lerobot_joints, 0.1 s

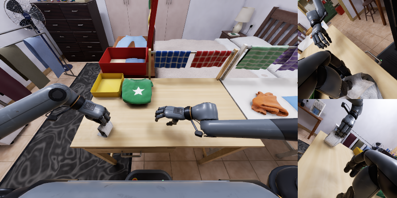R joints 61 89 -101 140 37 1 23, 391 -77 849, 10 35 -93, 30 89 36, 49, tips 17 14 124, 27 80 125, 6 80 125, -16 80 121. L joints -5 81 -2 133 110 -70 -59, 371 243 872, 0 0 -100, 9 100 0, 0, tips 17 -45 121, 25 -60 125, 6 -60 124, -13 -54 121. Torso joints 600. Base. Head 0 50. Camera 127 0 1351, 64 0 -77, 0 -100 0
{"right_j1.pos": 60.8, "right_j2.pos": 88.8, "right_j3.pos": -100.9, "right_j4.pos": 139.6, "right_j5.pos": 37.1, "right_j6.pos": 1.2, "right_j7.pos": 22.7, "right_grip.pos": 51, "right_thumb_x.pos": 16.6, "right_thumb_y.pos": 14.0, "right_thumb_z.pos": 123.6, "right_index_x.pos": 26.6, "right_index_y.pos": 80.0, "right_index_z.pos": 124.6, "right_middle_x.pos": 5.6, "right_middle_y.pos": 79.7, "right_middle_z.pos": 124.8, "right_ring_x.pos": -15.6, "right_ring_y.pos": 80.2, "right_ring_z.pos": 121.3, "left_j1.pos": -5.1, "left_j2.pos": 81.1, "left_j3.pos": -1.6, "left_j4.pos": 133.0, "left_j5.pos": 110.4, "left_j6.pos": -70.4, "left_j7.pos": -59.4, "left_grip.pos": 0, "left_thumb_x.pos": 17.2, "left_thumb_y.pos": -44.6, "left_thumb_z.pos": 120.6, "left_index_x.pos": 24.7, "left_index_y.pos": -60.4, "left_index_z.pos": 124.8, "left_middle_x.pos": 5.6, "left_middle_y.pos": -59.6, "left_middle_z.pos": 124.5, "left_ring_x.pos": -13.2, "left_ring_y.pos": -54.3, "left_ring_z.pos": 121.3, "t1.pos": 600.3, "forward.pos": 0.0, "left.pos": 0.0, "turn_left.pos": 0.0, "pan.pos": 0.0, "tilt.pos": 50.0}

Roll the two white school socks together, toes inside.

{"right_j1.pos": 60.8, "right_j2.pos": 88.9, "right_j3.pos": -100.9, "right_j4.pos": 139.6, "right_j5.pos": 37.1, "right_j6.pos": 1.2, "right_j7.pos": 22.7, "right_grip.pos": 52, "right_thumb_x.pos": 16.5, "right_thumb_y.pos": 14.6, "right_thumb_z.pos": 123.5, "right_index_x.pos": 26.4, "right_index_y.pos": 80.2, "right_index_z.pos": 124.6, "right_middle_x.pos": 5.6, "right_middle_y.pos": 79.6, "right_middle_z.pos": 124.8, "right_ring_x.pos": -15.4, "right_ring_y.pos": 79.8, "right_ring_z.pos": 121.3, "left_j1.pos": -5.1, "left_j2.pos": 81.2, "left_j3.pos": -1.0, "left_j4.pos": 133.2, "left_j5.pos": 110.8, "left_j6.pos": -70.6, "left_j7.pos": -59.2, "left_grip.pos": 0, "left_thumb_x.pos": 21.3, "left_thumb_y.pos": -68.8, "left_thumb_z.pos": 107.6, "left_index_x.pos": 22.7, "left_index_y.pos": -41.4, "left_index_z.pos": 116.5, "left_middle_x.pos": 5.6, "left_middle_y.pos": -50.2, "left_middle_z.pos": 120.2, "left_ring_x.pos": -13.3, "left_ring_y.pos": -54.5, "left_ring_z.pos": 121.3, "t1.pos": 600.4, "forward.pos": 0.0, "left.pos": 0.0, "turn_left.pos": 0.0, "pan.pos": 0.0, "tilt.pos": 50.0}
